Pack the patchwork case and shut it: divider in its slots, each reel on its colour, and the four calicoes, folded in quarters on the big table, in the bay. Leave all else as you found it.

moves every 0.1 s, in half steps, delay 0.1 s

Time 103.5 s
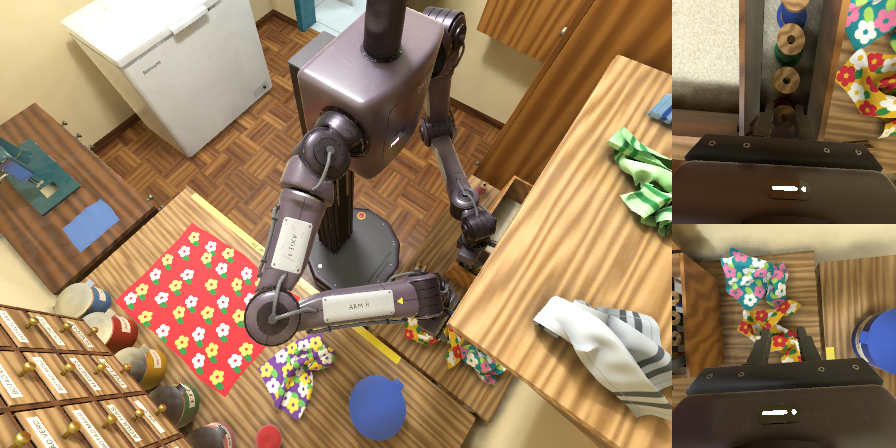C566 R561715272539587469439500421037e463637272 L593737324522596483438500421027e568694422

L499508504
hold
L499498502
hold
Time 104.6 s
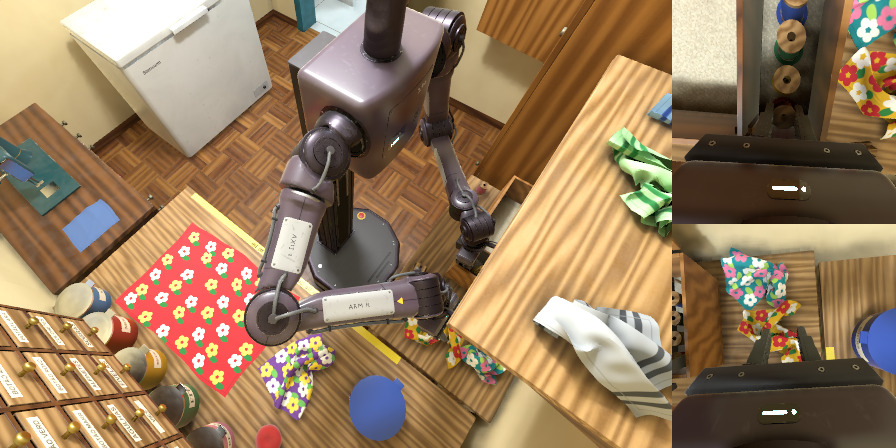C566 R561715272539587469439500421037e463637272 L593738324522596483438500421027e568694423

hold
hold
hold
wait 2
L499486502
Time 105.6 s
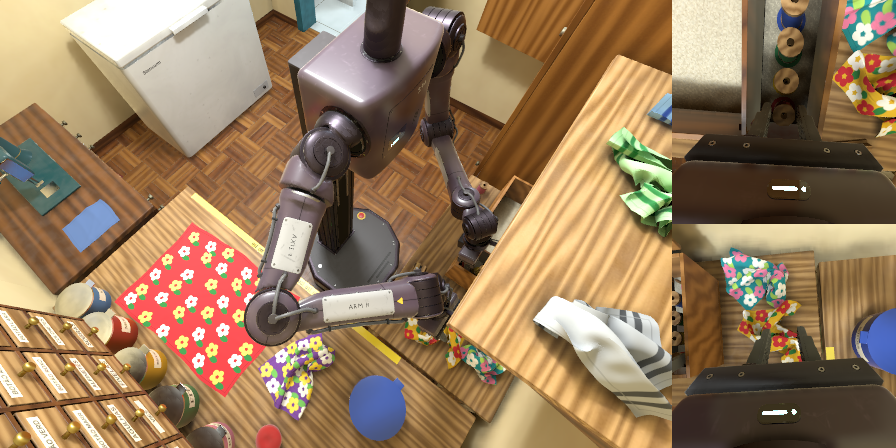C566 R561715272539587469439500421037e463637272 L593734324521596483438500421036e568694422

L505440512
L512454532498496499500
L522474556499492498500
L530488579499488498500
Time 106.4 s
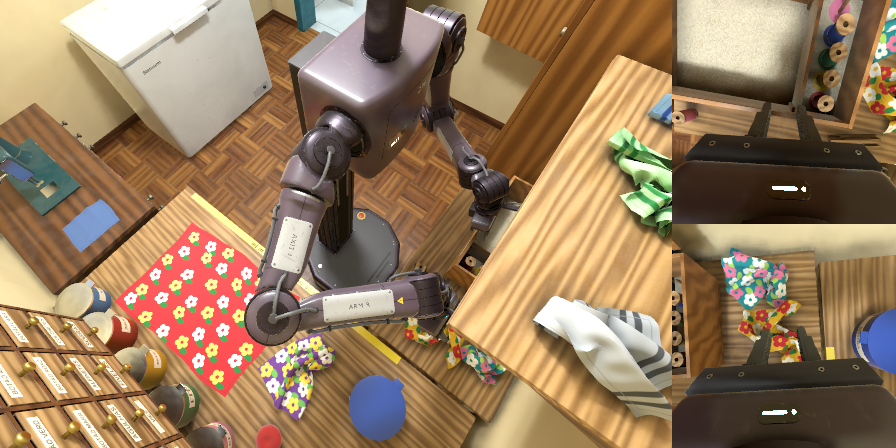C566 R561715272539587469439500421037e463637272 L602721346526595483447500415036e570694440

L537500596499486498500
L537500596499488498500
L537500598499488496500
L539500596499486496500
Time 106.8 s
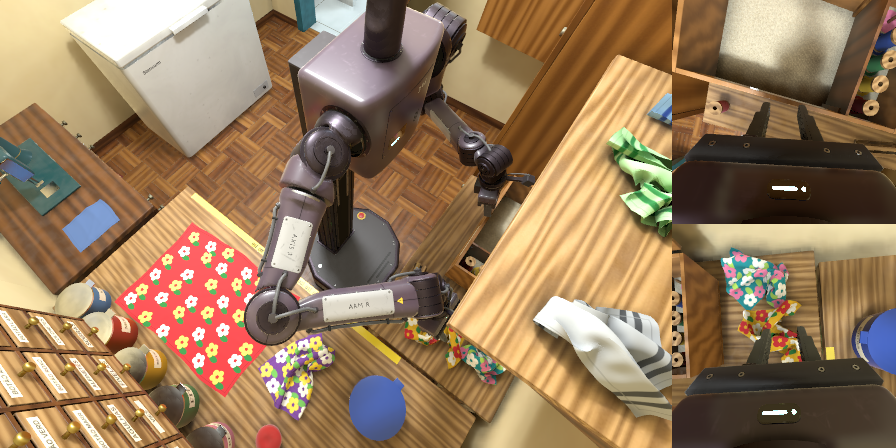C566 R561715272539587469439500421037e463637272 L610721366530594485455500411039e562692456

L540498594499486498503
L538500594499486498500
L535504591501488498500
L525516572501490498500
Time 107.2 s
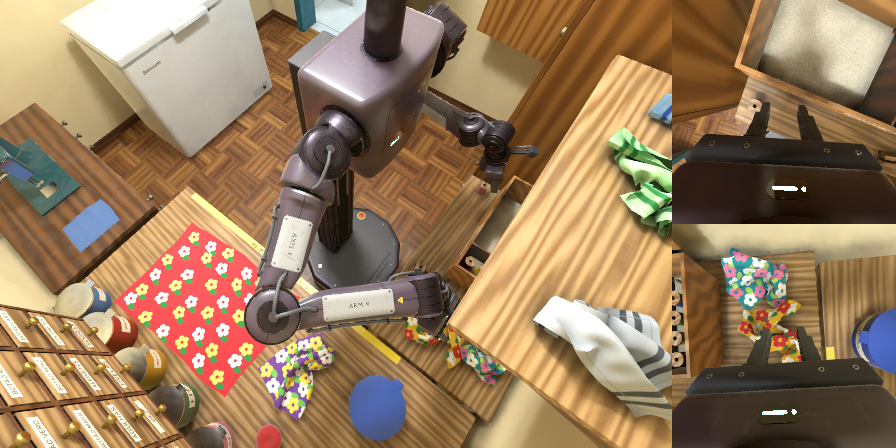C566 R561715272539587469439500421037e463637272 L618720385533593486463499407039e544690462

L516534548501494498500
L509552527
L503560513
L498554506
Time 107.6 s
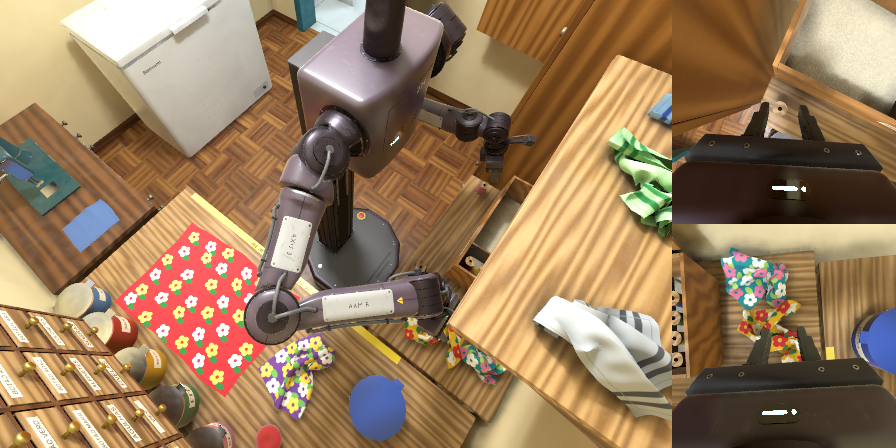C566 R561715272539587469439500421037e463637272 L623728399535593488469500405042e529689454

L498546506
L498534506
L499522504
L499510502
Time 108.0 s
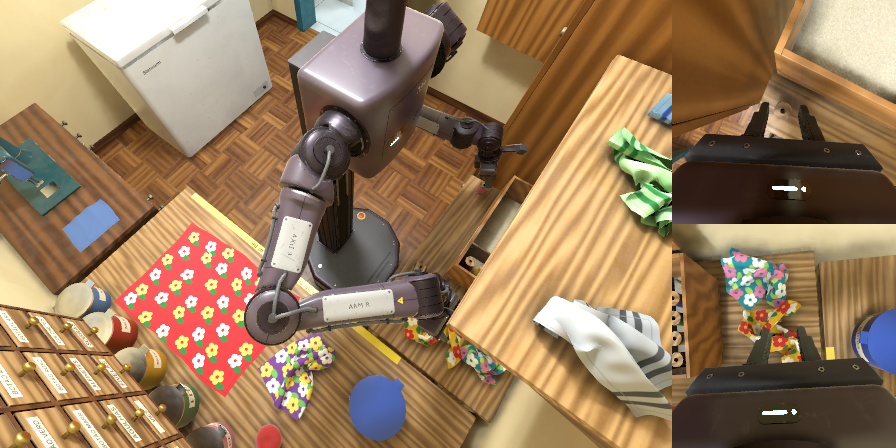C566 R561715272539587469439500421037e463637272 L623737400535593489469500405042e525689451

hold
hold
L499504504
L499510504499498498500
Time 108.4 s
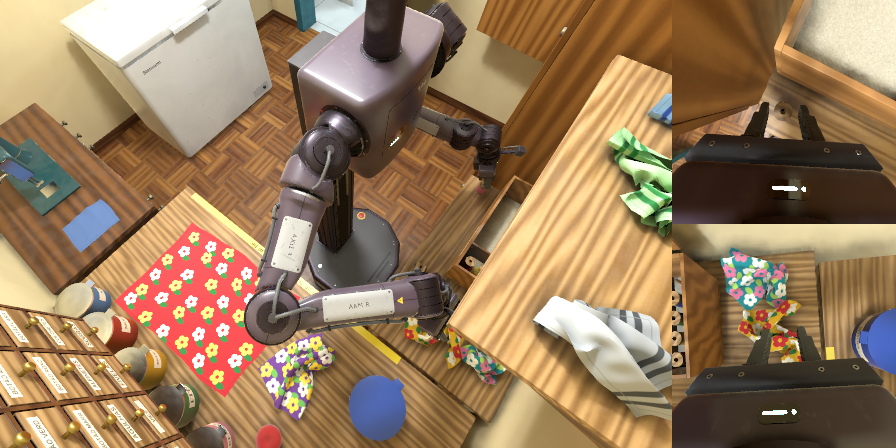C566 R561715272539587469439500421037e463637272 L623739400535593489469500405042e525689450

L498518501
L498522501
L499528502
L499530502
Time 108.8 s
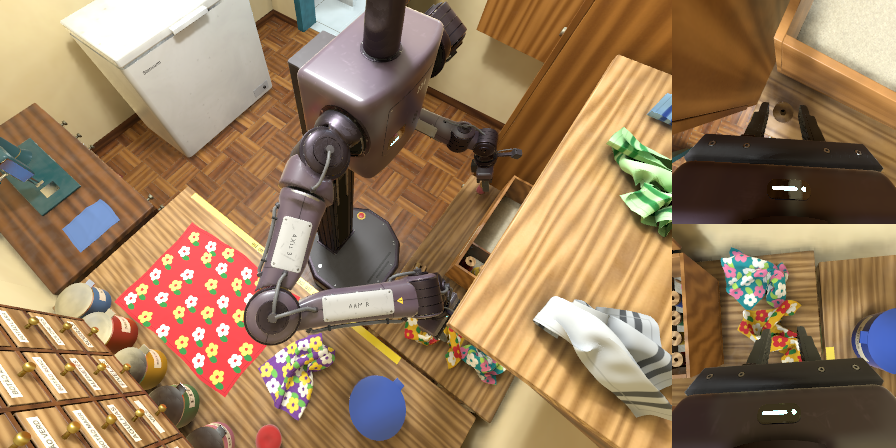C566 R561715272539587469439500421037e463637272 L623744400536593489470500405042e524689450

L499526504
L499522504
L499518502
L499510502
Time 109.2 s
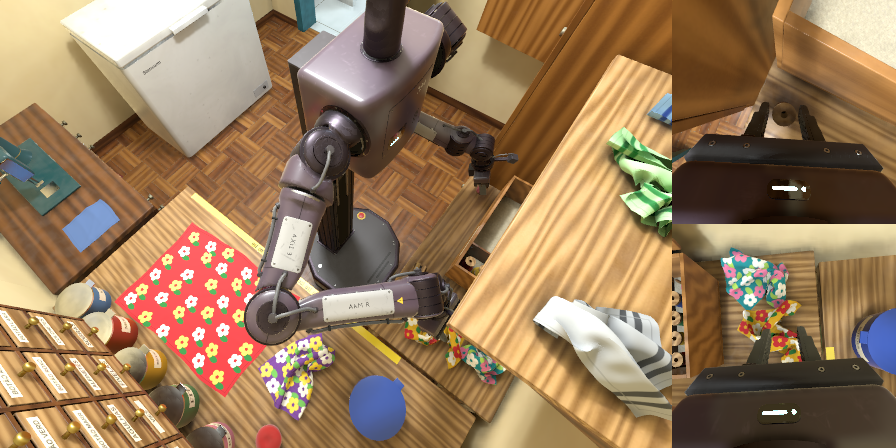C566 R561715272539587469439500421037e463637272 L623750400536593489470500405042e523689448

L499504502
hold
hold
L499500502500500500496
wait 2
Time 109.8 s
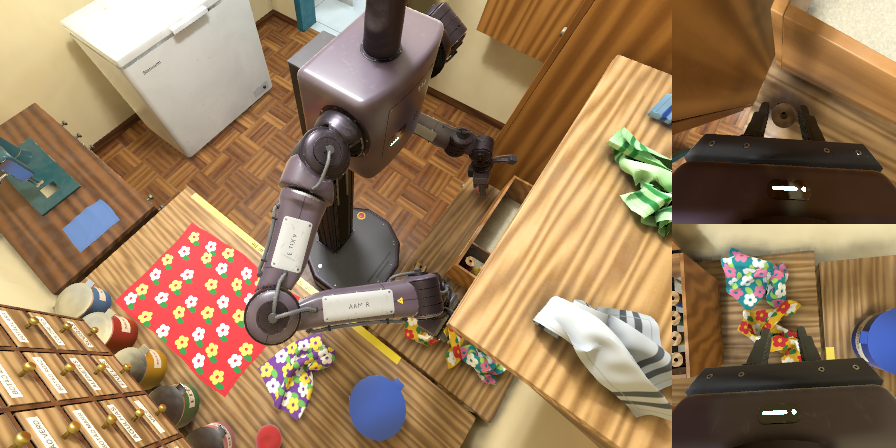C566 R561715272539587469439500421037e463637272 L623751400536593489470500405042e523689447

L499498502498500499496
hold
L499500504500500500496
hold
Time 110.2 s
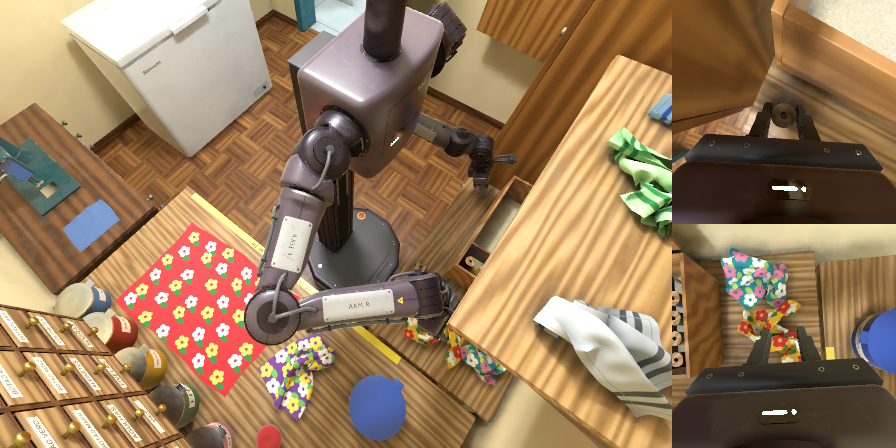C566 R561715272539587469439500421037e463637272 L623751400536592488470500405034e523689447

L499500502500500500496
hold
L499500502500500500496
hold
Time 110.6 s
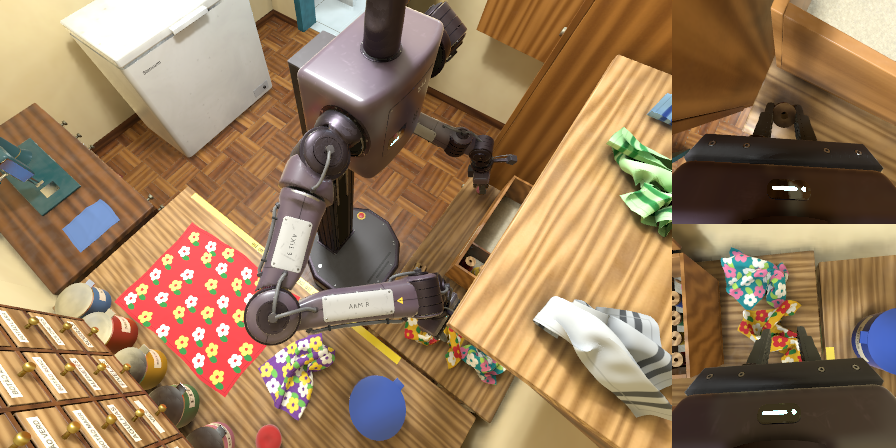C566 R561715272539587469439500421037e463637272 L623751400536592488470500405027e523689447

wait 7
L499486502
L500468500500502500500
L500446500498506499500
L501430498499506498500
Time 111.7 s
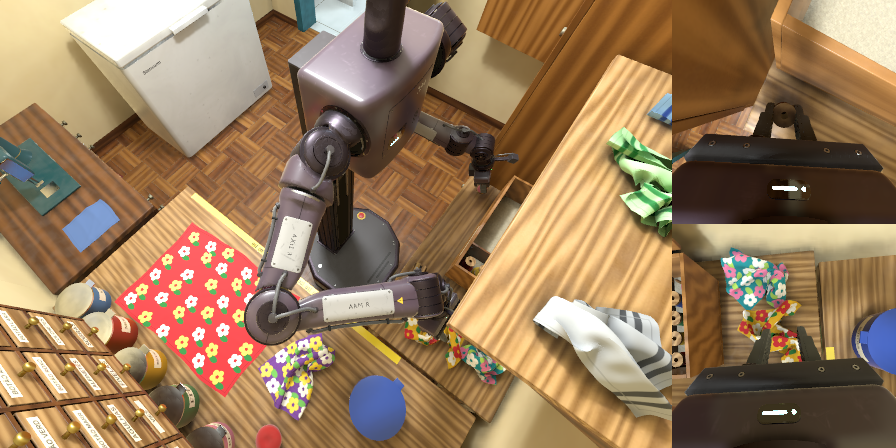C566 R561715272539587469439500421037e463637272 L623747400536592488469500405027e523689448

L501418498499506498500
L501410496499506498500
L502408492499508498500
L502418484501508498500
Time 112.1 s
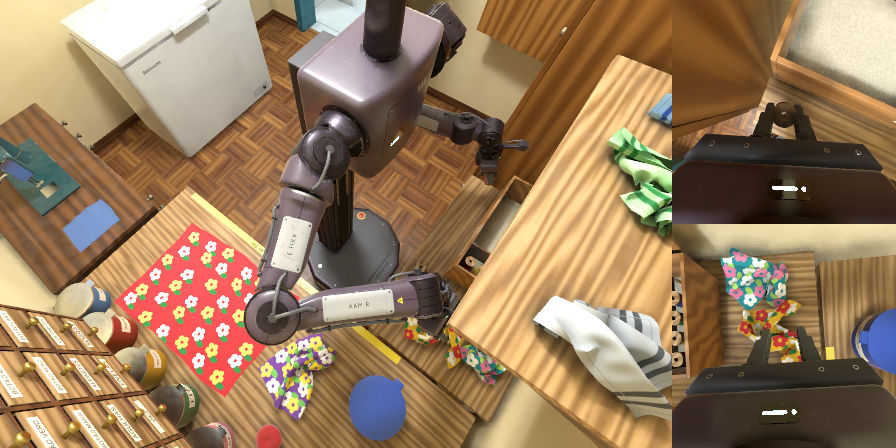C566 R561715272539587469439500421037e463637272 L623732399537592486465500406027e524688451

L501446459500508500500
L503474430499506502500
L505492416499506502500
L505498410500508500500
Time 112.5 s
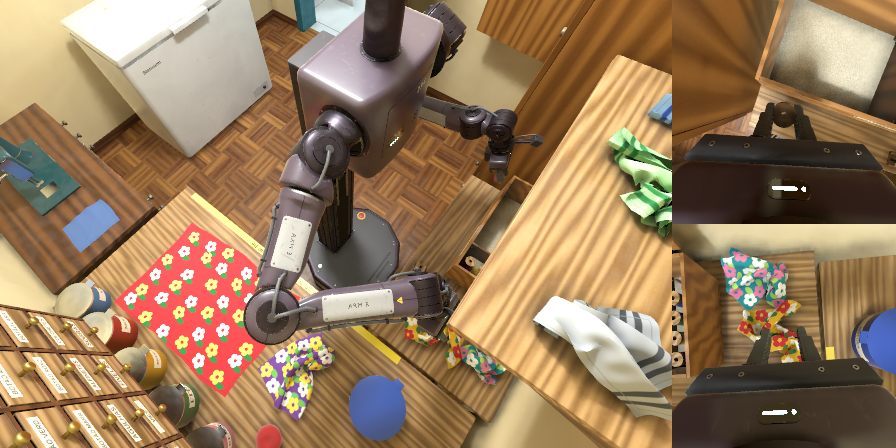C566 R561715272539587469439500421037e463637272 L623717389537592484459500409027e539691456

L504500405500508500500
L503498407500508500500
L501498407498508501500
L502498405498508501500
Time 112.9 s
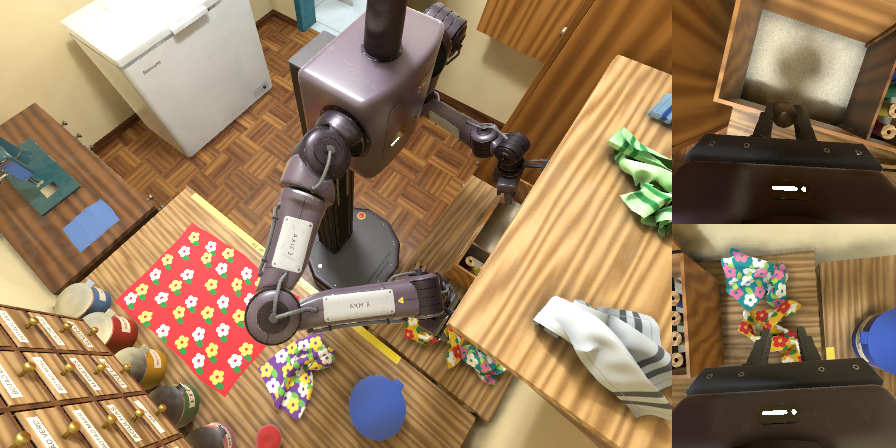C566 R562715272539587469439500421037e463637272 L625717371536592483455501411027e559694451

L502498405499508502500
L503496407500508500500
L503496407498506499500
L503498409498506501500
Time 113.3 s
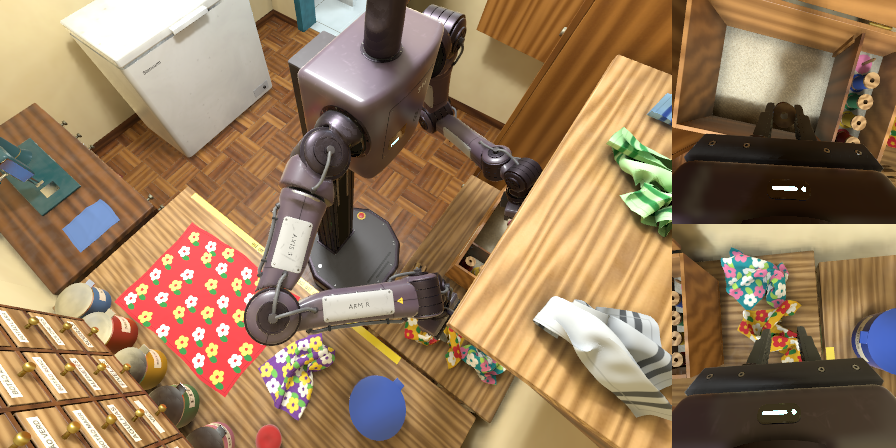C566 R561715272539587469439500421037e463637272 L626717347534592481449501414027e570694436

L503498409499508502500
L503498409500508500500
L505498408498508499500
L505498410498508499500
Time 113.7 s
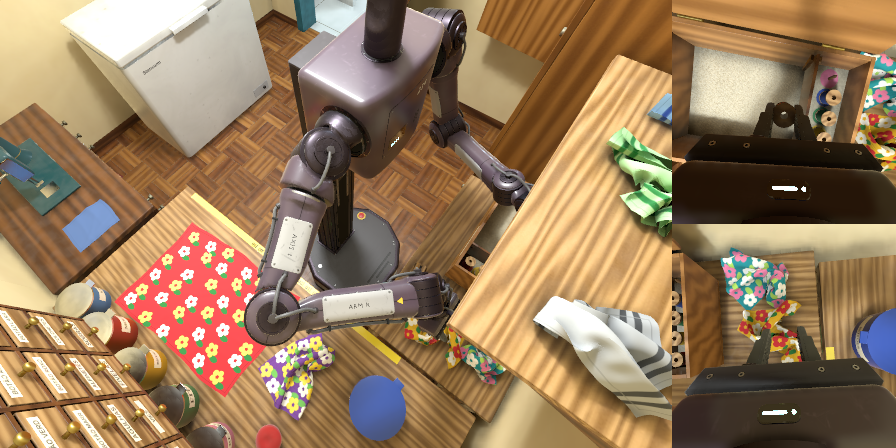C566 R561715272539587469439500421037e463637272 L627717326532592479445501417027e576691418

L503496409500508500500
L504498412499506502500
L502502428498506501500
L501510446498506499500
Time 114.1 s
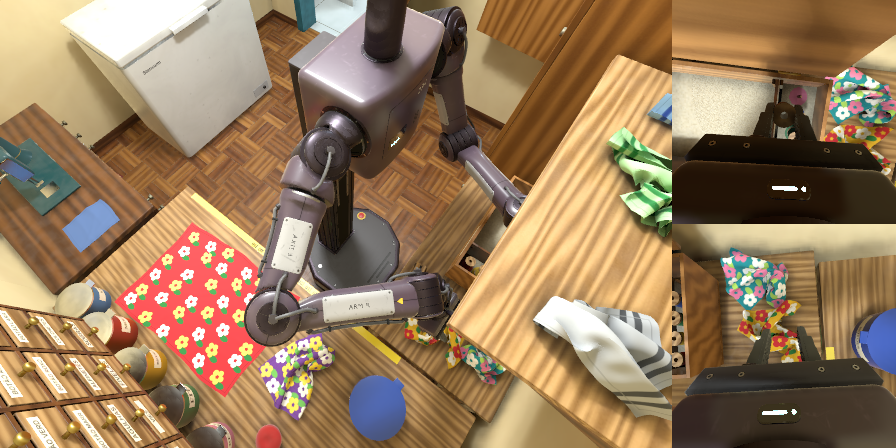C566 R561715272539587469439500421037e463637272 L628717307531593478441501420027e579684400

L502526471
L501538490
L500538500
L499530502
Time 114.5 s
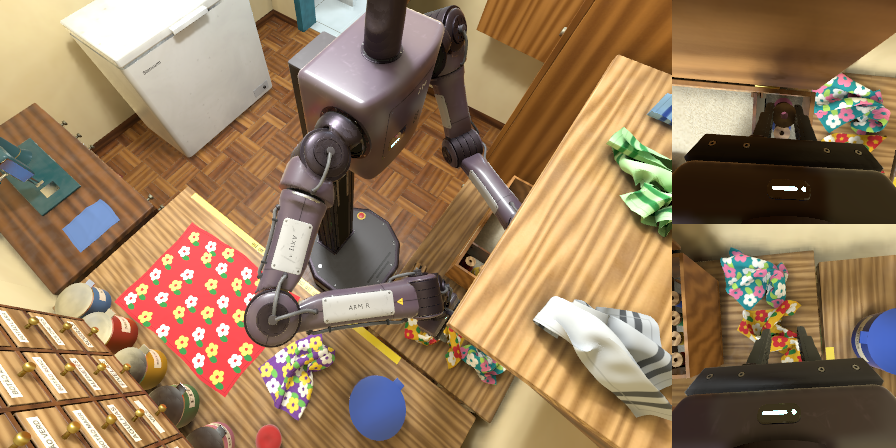C566 R561715272539587469439500421037e463637272 L628723296530593477438500421027e578681394

L499522504
L499514504
L499506504
hold
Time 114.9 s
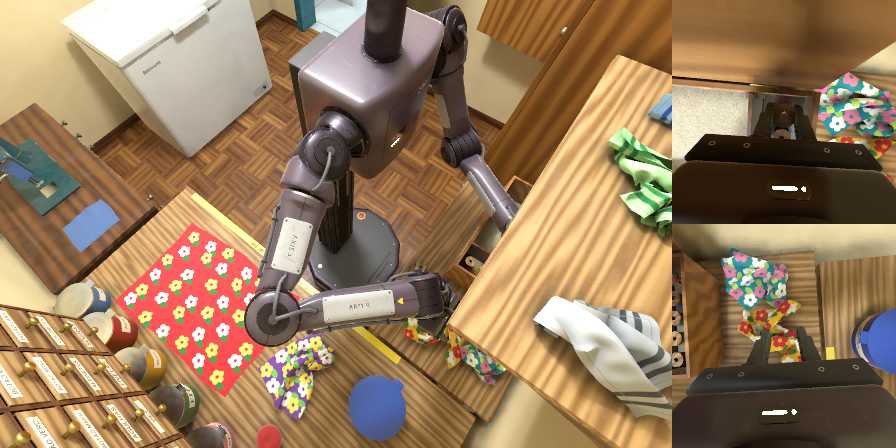C566 R561715272539587469439500421037e463637272 L628728296530592477438500421027e578681394

hold
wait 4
L499496504
hold
hold
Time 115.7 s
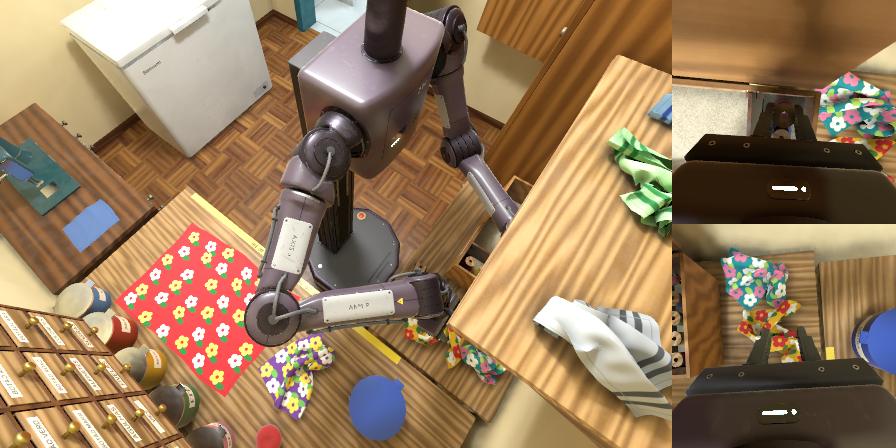C566 R561715272539587469439500421037e463637272 L628728296530592477438500421027e578681394

hold
L501500504
L501506502
L501510502
L499508502
L499508502
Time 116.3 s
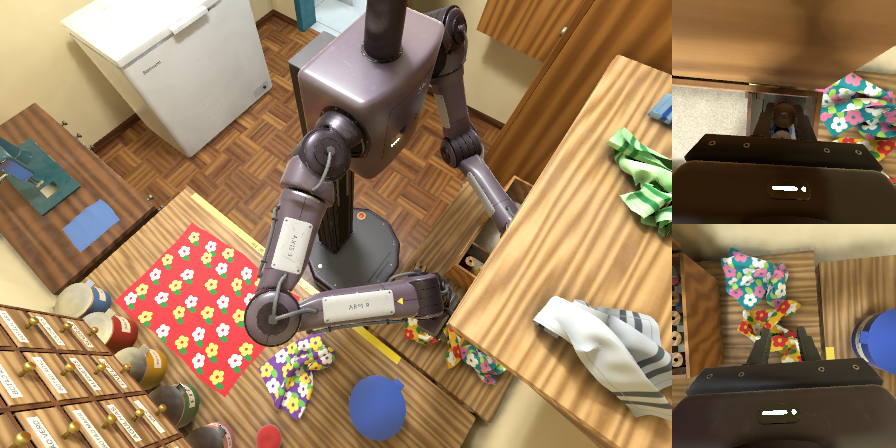C566 R561715272539587469439500421037e463637272 L628730296530593477438500421027e578681394

L499510504
L499508504
L499508504
L499508504
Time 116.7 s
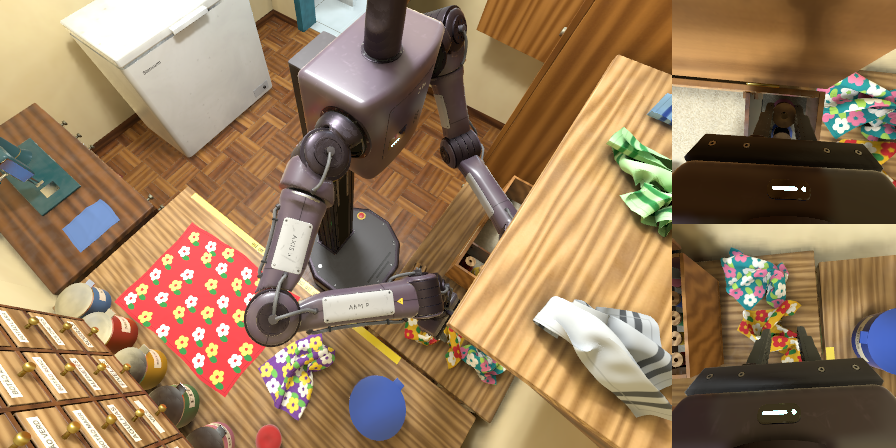C566 R561715272539587469439500421037e463637272 L628732296530592477438500421027e577681394

L499510504
L499510504
L499510502
L499508502
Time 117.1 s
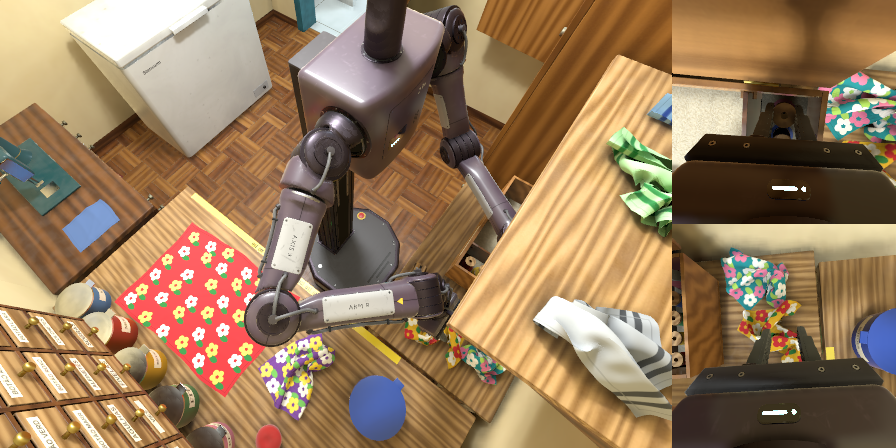C566 R561715272539587469439500421037e463637272 L628735296530592477438500421027e577681393

L501508504
L501508504
L499510504
L499508504
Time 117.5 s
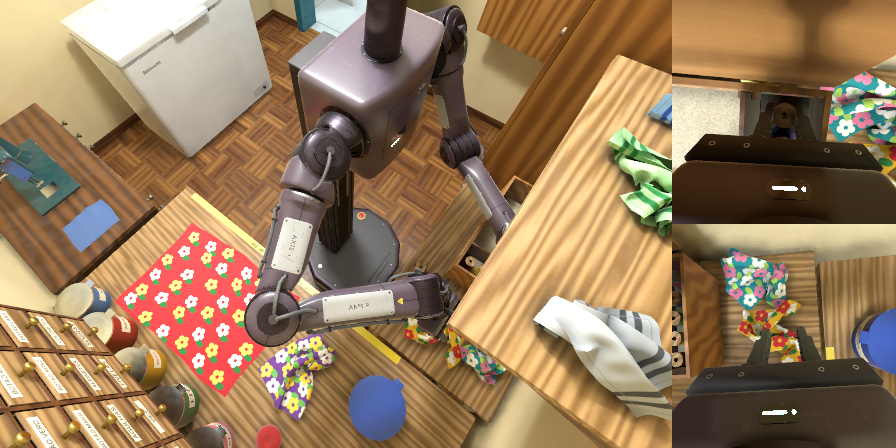C566 R561715272539587469439500421037e463637272 L628737296530592477438500421027e577681393

L499504504
hold
hold
L499502504500500500510
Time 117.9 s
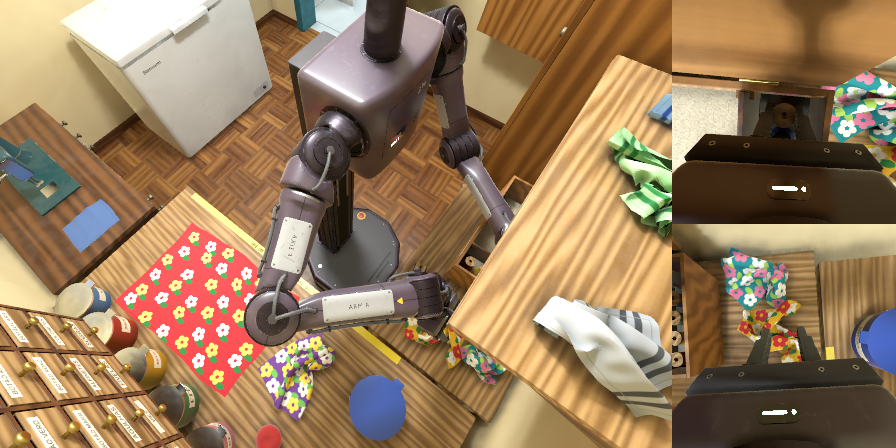C566 R561715272539587469439500421037e463637272 L628738296530592476438500421027e577681393

L499502504500500500509
hold
hold
hold
hold
